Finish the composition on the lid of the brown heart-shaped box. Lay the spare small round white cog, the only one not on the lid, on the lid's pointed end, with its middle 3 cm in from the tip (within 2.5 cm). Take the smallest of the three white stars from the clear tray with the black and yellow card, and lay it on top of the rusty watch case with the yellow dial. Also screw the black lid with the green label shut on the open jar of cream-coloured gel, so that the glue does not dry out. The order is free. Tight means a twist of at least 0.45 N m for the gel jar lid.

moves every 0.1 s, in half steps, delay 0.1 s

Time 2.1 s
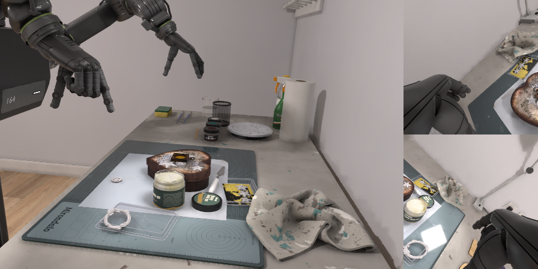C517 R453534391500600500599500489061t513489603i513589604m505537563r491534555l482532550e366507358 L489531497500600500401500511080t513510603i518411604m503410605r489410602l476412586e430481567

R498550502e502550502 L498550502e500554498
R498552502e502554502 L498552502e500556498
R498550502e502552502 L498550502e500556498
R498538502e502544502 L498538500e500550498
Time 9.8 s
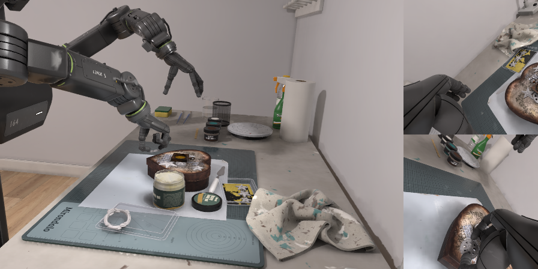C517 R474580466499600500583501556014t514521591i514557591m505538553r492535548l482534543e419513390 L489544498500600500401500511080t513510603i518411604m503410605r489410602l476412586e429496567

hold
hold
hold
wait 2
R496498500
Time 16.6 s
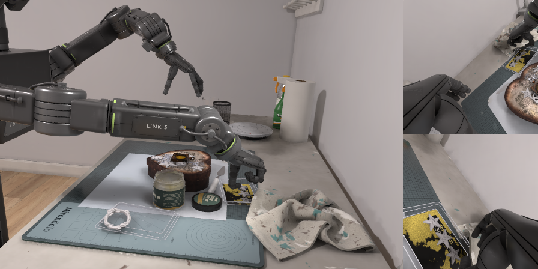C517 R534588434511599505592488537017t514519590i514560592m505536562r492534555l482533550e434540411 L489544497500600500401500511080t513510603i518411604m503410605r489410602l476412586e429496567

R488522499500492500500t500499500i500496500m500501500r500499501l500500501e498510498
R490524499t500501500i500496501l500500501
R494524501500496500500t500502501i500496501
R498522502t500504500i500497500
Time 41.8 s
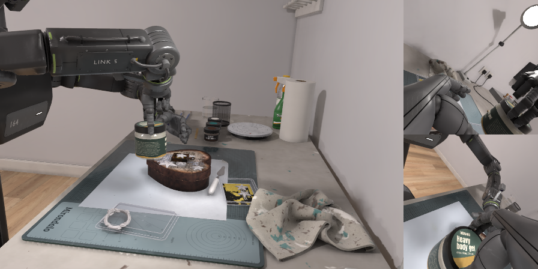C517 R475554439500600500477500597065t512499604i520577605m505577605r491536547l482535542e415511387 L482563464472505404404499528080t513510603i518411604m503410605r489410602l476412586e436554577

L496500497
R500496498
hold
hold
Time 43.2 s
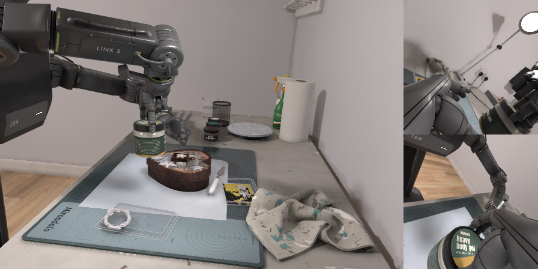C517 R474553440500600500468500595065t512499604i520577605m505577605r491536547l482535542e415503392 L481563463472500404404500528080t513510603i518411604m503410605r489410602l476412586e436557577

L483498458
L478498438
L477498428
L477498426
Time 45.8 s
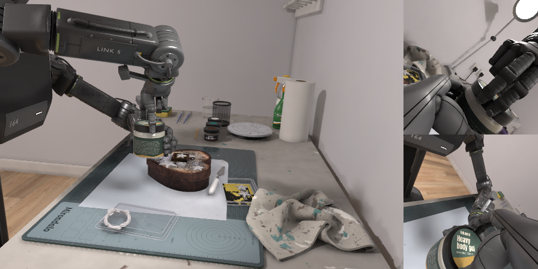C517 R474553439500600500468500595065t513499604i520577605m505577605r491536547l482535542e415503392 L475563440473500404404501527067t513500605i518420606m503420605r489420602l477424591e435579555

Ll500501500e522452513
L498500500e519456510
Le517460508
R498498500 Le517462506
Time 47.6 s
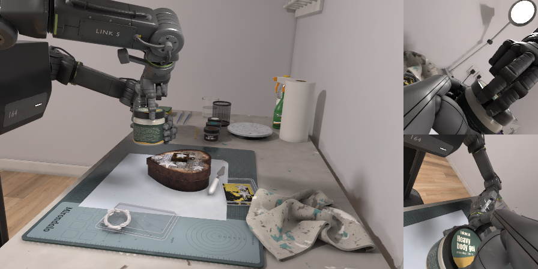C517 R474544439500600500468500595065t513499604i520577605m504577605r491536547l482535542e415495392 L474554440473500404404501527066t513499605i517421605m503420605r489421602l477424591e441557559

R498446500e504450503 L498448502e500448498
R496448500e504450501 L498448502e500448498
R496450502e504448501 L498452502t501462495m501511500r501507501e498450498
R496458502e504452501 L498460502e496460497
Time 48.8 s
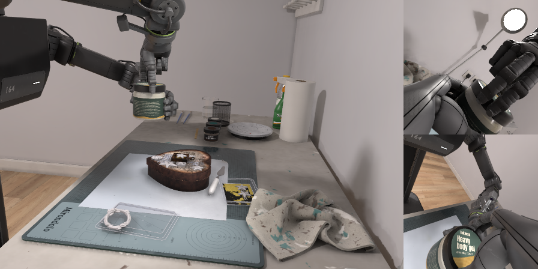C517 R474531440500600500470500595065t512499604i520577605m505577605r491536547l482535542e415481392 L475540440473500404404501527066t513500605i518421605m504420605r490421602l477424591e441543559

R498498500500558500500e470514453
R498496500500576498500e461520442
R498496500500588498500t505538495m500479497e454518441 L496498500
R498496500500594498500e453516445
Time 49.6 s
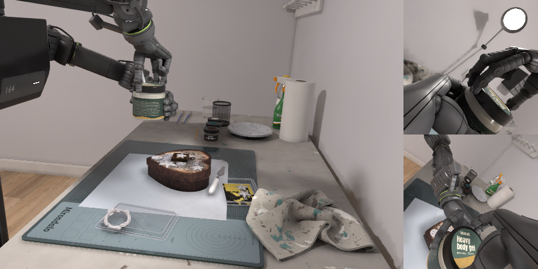C517 R474531439500600499551501586065t511500604i521577605m506578605r491536547l482535542e403483378 L474540440472500404404501528066t513499605i517420605m503420605r490420602l477424591e441543559

R498496502500594500500e482478500
R498496502500594500500e493480509
R498498502500596498500e502474520
R498498502500596498500e511474527
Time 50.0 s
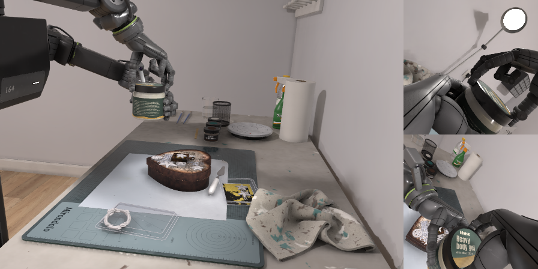C517 R474531439499600500588501548065t512500604i521577605m505578605r491536547l482535542e399479378 L474540440472500404404500528066t513499605i517421605m503420605r490421602l477424591e441543559

R498496502500596498500t505538495i497478498
R498496502498596500500
R498498502498596500500
R498498502498596500500e534454576
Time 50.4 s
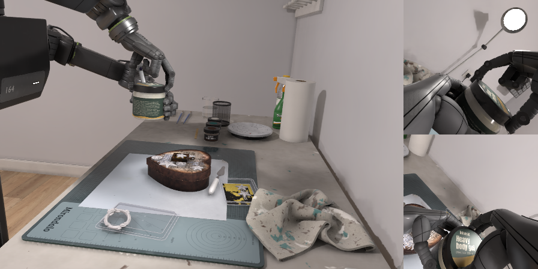C517 R475531439500600500600500496065t513499604i520577605m505578605r491536547l482535542e401474383 L474540440472500404404500528066t513499605i517421605m503420605r490421602l477424591e441543559

R498498502498596500500e533452587
R496498502498592500500e530450593
R496496502498566500500
R496496502498538500500
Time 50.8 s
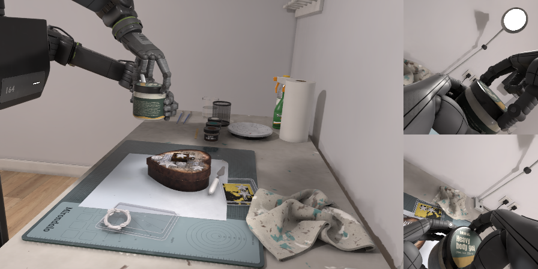C517 R475531439500600500585500447065t513499604i520577605m505578605r491536547l482535542e405467395 L475540440472500404404500528066t514499605i517421605m503420605r490421602l477424591e441543559

hold
hold
hold
hold
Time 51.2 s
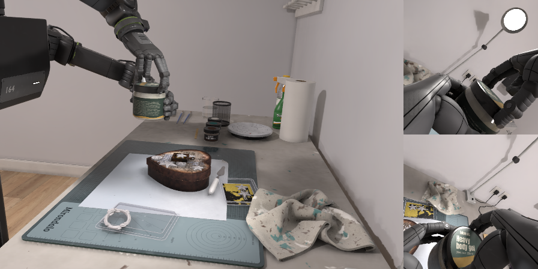C517 R475531439500600499578499438065t513499604i520577605m505578605r491536547l482535542e407464400 L475540440472500404404500528066t514499605i517420605m503420605r490421602l477424591e441543559

R496498502500516502500e503486526
R498498500500530502500e504476548 Lt499462494i500522500r500506501
R498498500502544500500
R498498502502548500500e510480563
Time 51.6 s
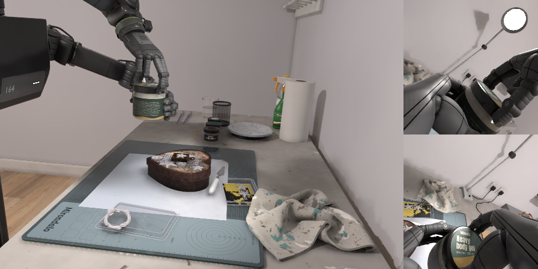C517 R475531439500600499572500431065t513499604i520577605m505578605r491536547l482535542e407462403 L475540440472500404404500528066t514499605i517420605m503420605r489421602l477424591e441543559

R496496502500550500500e512482565
R496498500500550502500
R496498502500548500500e519496552
R496498502500546500500t503538495e518500546
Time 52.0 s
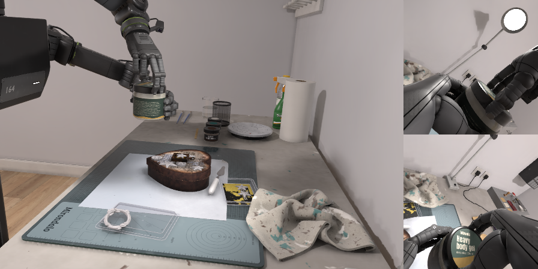C517 R475531439500600499551500414065t513499604i520577605m505578605r491536547l482535542e408459413 L475540440472500404404500528066t513499605i518420605m503420605r489421602l477424591e441543559

R498498500500544500500e512498551
R498498500502540500500e509496553
R498496500502534500500e506494550
R496496500502526500500t509538495
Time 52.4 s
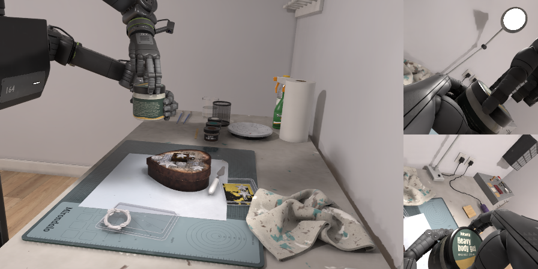C517 R475531439500600500530500405065t508500604i521577605m506578606r491536547l482535542e410458420 L474540440472500404404500528066t512499605i518421605m503420605r489421602l477424591e441543559

R496496500500518500500
Rt512537495
Rt513538495
hold
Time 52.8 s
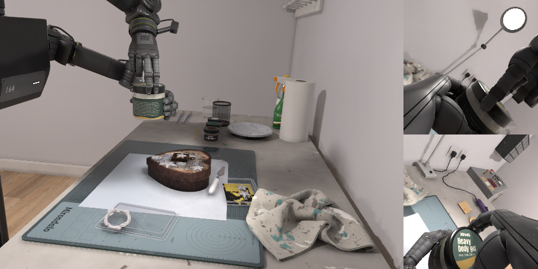C517 R475531439500600499522499402065t507500604i522577605m506578606r491536547l482535542e410457424 L474540440471500404404500529066t512499604i518421605m503420605r489421602l477424591e441543559

Rt514538495m498478496
hold
R498498500502508502500e504502514
R498498500502516502500t514538495i495478499e503500526
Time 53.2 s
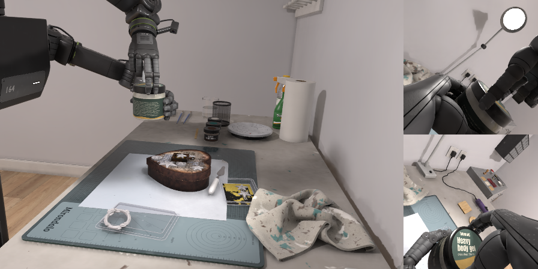C517 R475531439500600499522499402065t510500604i522577605m506578605r491536547l482535542e410457425 L474540440471500404404500529066t513499604i518421605m503420606r489421602l477424591e441543559

R496498500502520500500
R496498500502518500500
R496498500502514498500
R496500500
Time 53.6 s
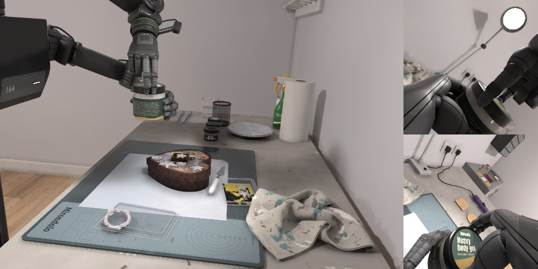C517 R475531439500600500514500401065t511499604i520577605m505578605r491536547l482535542e410457428 L474540440471500404404500529066t512499604i518421605m503420606r489421602l477424591e441543559

hold
Rt514539494
hold
hold
L498498498500490500500
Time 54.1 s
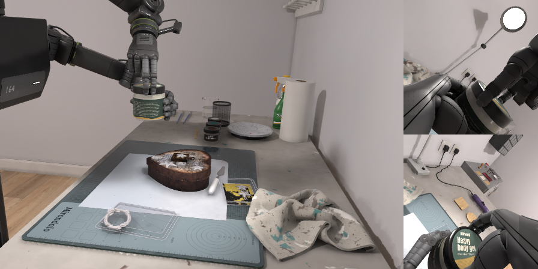C517 R475531439501600500513500401065t511500604i520577605m505578605r491536547l482535542e410457428 L474540440471500404404500529066t512499604i518421605m503420606r489420602l477424591e441543559

Rt515538494 L496498499500484500500t502463495r501505500l499501501
L496498499500480500500e489530493
L496496499498482498500
L496496499498486498500
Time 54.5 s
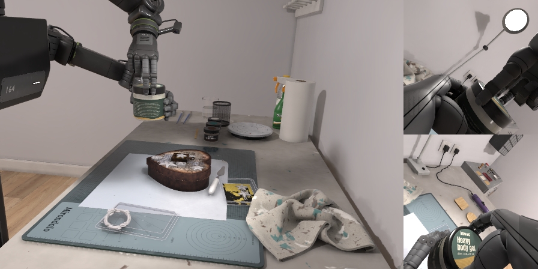C517 R475531439501600500513500401065t512500604i520577605m505578605r491536547l482535542e410457428 L475540440476501403403500524066t512499604i518421606m503420606r490420602l476424591e440545559

Lt503463495r500506500l501502500
hold
L498498498500494500500
Lt503462495l501499500
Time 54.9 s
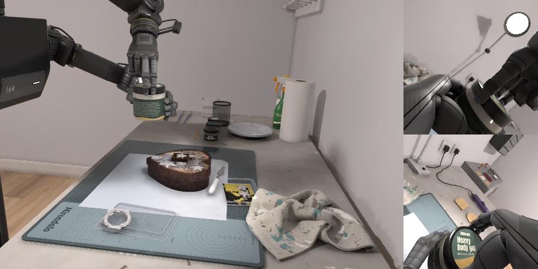C517 R475531439501600500513500401065t512500604i520577605m506578605r491536547l482535542e410457428 L474540440479500402402501521066t512499604i518421606m503421606r489421602l476425591e439547559

hold
hold
Lt501481500i500510501m500505500r500503500l500501500
Lt499500500i500501500m500501500r500501500
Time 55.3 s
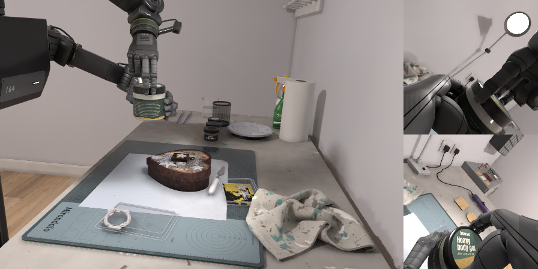C517 R475531439501600500513500401065t512500604i520577605m506578605r491536547l482535542e410457428 L474540440479500402402500521066t512499604i518421606m503421606r489421602l477424591e439546559

Lt500501500i500499500m500499500r500499500l500499500
Rm499481497 Lt500501500i500499500m500498500r500498500l501500500
Rt500539495m500484498 Lt500501500i500499500m500497500r500497500l501500500
Rt494539495i500478498 Lt500503500i500499500m500497500r500497500l500498499
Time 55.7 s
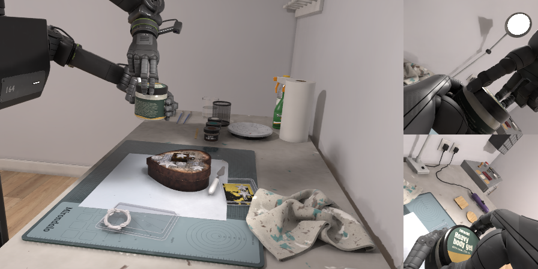C517 R474531439500600501512501401063t528499604i517576605m503574605r491536547l482535542e410457428 L475540440480500402402500520070t512502604i518418605m503419606r489419602l476423591e439547558

Rt491539495 Lt500509499i500494499m500492500r500494500l500491496
Rt491539495m502485497 Li500493499r500494500l500490495
Rt491539495i501478498m503484497 Lr500494500l500490495
Ll500496498
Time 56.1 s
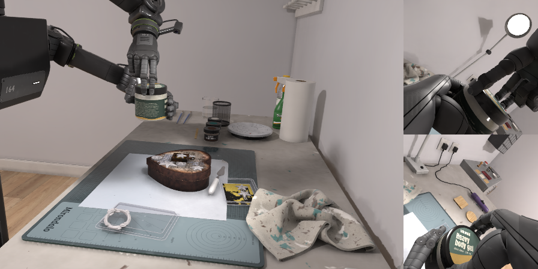C517 R475531439500600500511500401064t521499604i518577605m503576606r491536547l482535542e411457428 L475540440481500402402500519080t512510603i518411604m503411606r489412602l476415587e439547558

Rt494538495m502482497 Li500501500
Lm500500499
hold
hold
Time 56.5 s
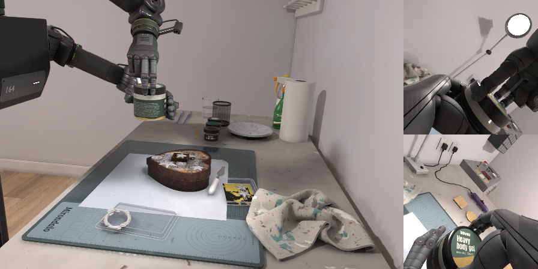C517 R475531439500600500511500401065t514499604i520577605m505577606r491536547l482535542e411457428 L475540440481500402402500519080t512511603i518411604m503411605r489410602l476411585e439547558

hold
Ll500501500
L499498510
L501498528
L506498550e485504540
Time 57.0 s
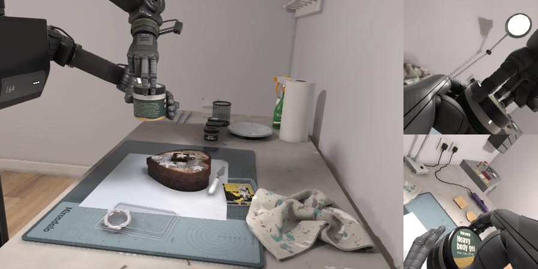C517 R475531439500600500511500401065t513499604i521577605m505577606r491536547l482535542e411457428 L475540440481500402402500519080t512511603i518411604m503411605r489410602l476413586e439547559

Rt500538495 L508496565e478506551
L512494577e473502562
L515490587
L516486597
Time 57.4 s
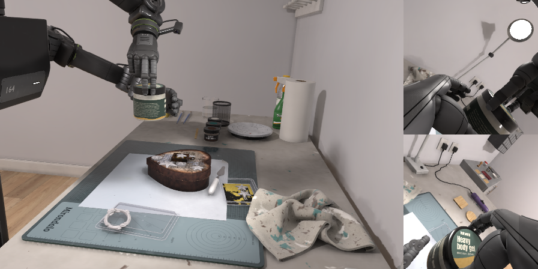C517 R475531439500600500511500401065t512499604i521577605m505577606r491536547l482535542e410457428 L476540450481500402402500519080t512511603i518411604m503411605r489410602l476412585e436548566

L517482603
L516482597
L512484583
L507488558
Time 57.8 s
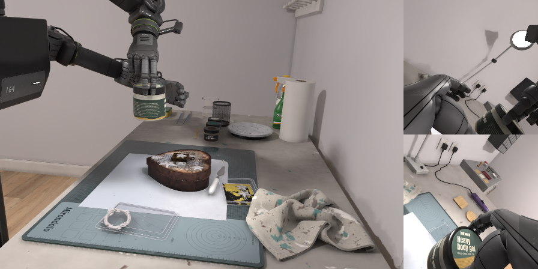C517 R475531439500600500511500401065t512499604i521577605m505577606r491536547l482535542e411457428 L479538466482500402402500518080t512511603i518411604m503411605r489410602l476412585e431542579

R498496498 L504492532
hold
hold
hold
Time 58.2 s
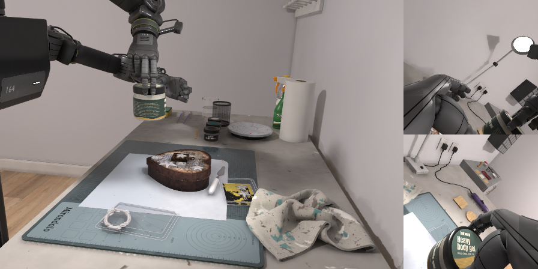C517 R475531439500600500511500401065t512499604i521577605m505577606r491536547l482535542e411457428 L481536473481500402402500519080t512511603i518411604m503411605r489410602l476412585e429539585

hold
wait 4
R501506496500480500500t503538495m500480496e498498496
R505518491500456500500e498502468
R510530485500430500500e502512431
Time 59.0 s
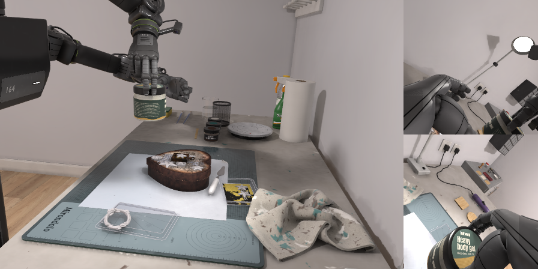C517 R475532439500600500516500401065t512499604i521577605m505577606r491536547l482535542e410457428 L481536473481500402402500519080t512511603i518411604m503411605r489410602l476412585e429539585

R514538482500412500500e504526401 L498498496
R518542480500402500500e502536387
R518544482500398500500e504558369
R518546482500396500500e504584352
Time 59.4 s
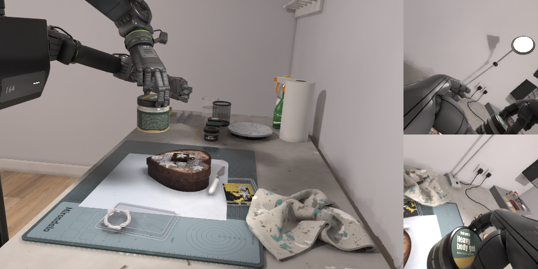C517 R478539436499600500560500420065t513499604i521577605m505577605r491536547l482535542e410460415 L481536473481500402402500519080t512511603i518411604m503411605r489410602l476412585e429539585

R518546482502396498500e501612345
R518546480502396498500e493630350
R519544477502396498500e484628371
R517544478502396498500
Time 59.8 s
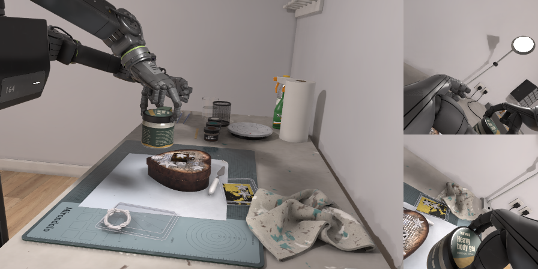C517 R481547434499600500594501467065t513499604i521577605m505577605r491536547l482535542e410475391 L481536473481500402402500519080t512511603i518411604m503411605r489410602l476412585e429539585

R516544480502398498500
R512546484502398498500
R510546487502396498500
R512546486502396498500
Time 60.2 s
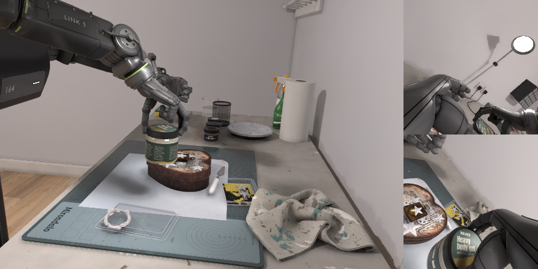C517 R484555431498600499597502525065t513499604i521577605m505577605r491536547l482535542e407490378 L481536473481500402402500519080t512511603i518411604m503411605r489410602l476412585e429539585

R512546486502396498500
R512546486502398498500
R513548488504398498500
R509550491504402498500e544574527
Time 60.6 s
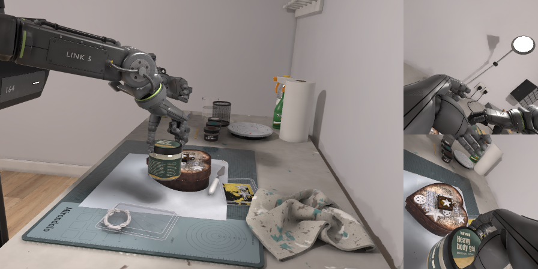C517 R486563429499600498567502574065t513499604i521577605m505577605r491536547l482535542e408502374 L481536473481500402402500519080t512511603i518411604m503411605r489410602l476412585e429539585

R505552493504408498500
R502554498504418498500
R500554500502430498500
R498538500500452498500
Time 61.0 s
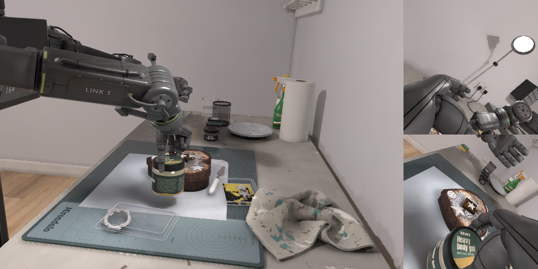C517 R487572427500600500523500597065t513499604i521577605m505577605r491536547l482535542e415514379 L481536473481500402402500519080t512511603i518411604m503411605r489410602l476412585e429539585

R498520500
hold
hold
R496496500500500500500
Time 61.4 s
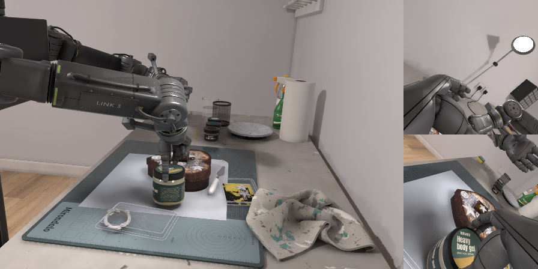C517 R487576427500600500507500600065t513499604i521577605m505577605r491536547l482535542e419518383 L481536473481500402402500519080t512511603i518411604m503411605r489410602l476412585e429539585

hold
R498502502500496500500
R498510502500490500500
R498516502500486500500
R498518502
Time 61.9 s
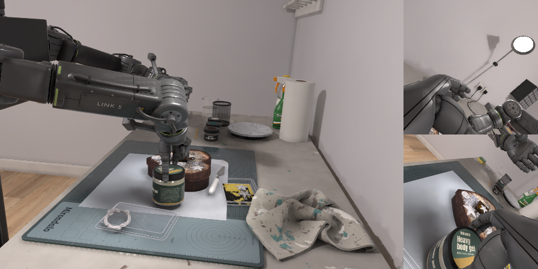C517 R487577427500600500505500600065t513499604i521577605m505577605r491536547l482535542e419519384 L481536473481500402402500519080t512511603i518411604m503411605r489410602l476412585e429539585

R498512502
R498506500
hold
hold
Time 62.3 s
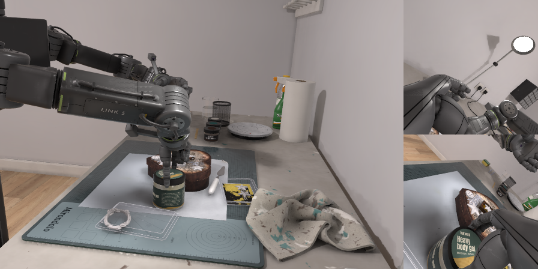C517 R487579428500600501500499600065t513499604i521577605m505577605r491536547l482535542e420521385 L481536473481500402402500519080t512511603i518411604m503411605r489410602l476412585e429539585

hold
R498502500t501529498i498483500m501485498
Rt500510501i499494501m500495500
Rt500499500i500501500m500501500
Rt500499500i500501500
Rt500499500i500502500m500502500
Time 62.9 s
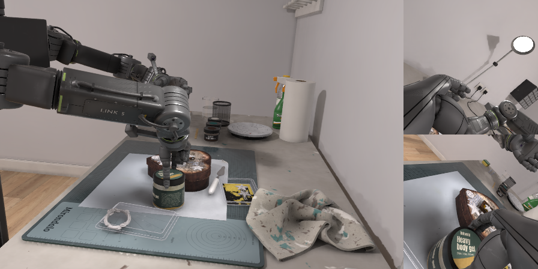C517 R487579428500600501500499600069t513496604i521578605m505578605r491536547l482535542e420521385 L481536473481500402402500519080t512511603i518411604m503411605r489410602l476412585e429539585

Rt500499500i500502500m500502500
Rt500496500i500506500m500506500r500499501l500499501
Rt500493499i499507500m500510500
Rr500498505l500499503
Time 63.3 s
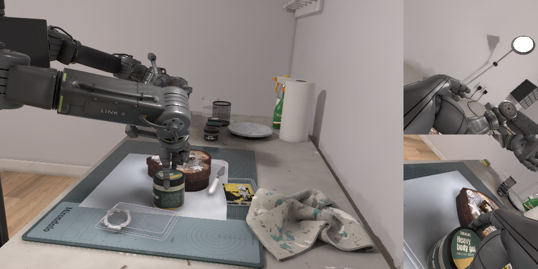C517 R487580428500600500500500600078t512493604i521583605m505583605r492536547l482535543e420521385 L481536473481500402402500519080t512511603i518411604m503411605r489410602l476412585e429539585

Rt500498500i499504499r500499503
Rr500499503l501499505
Rr500499504
Rl500500502
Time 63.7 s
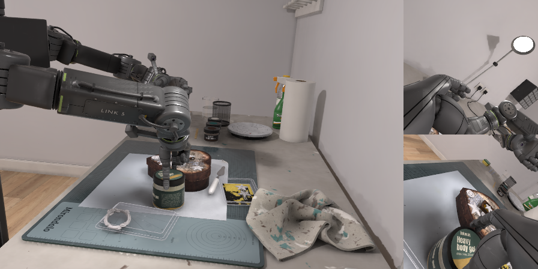C517 R487580428500600500500500600081t513489603i520588605m505589605r492534551l482533547e420521385 L481536473481500402402500519080t512511603i518411604m503411605r489410602l476412585e429539585

Rr500500503l500500501
Rl500500501
hold
R496494500r500500501
R496474500l500500501
R496452500e498472496
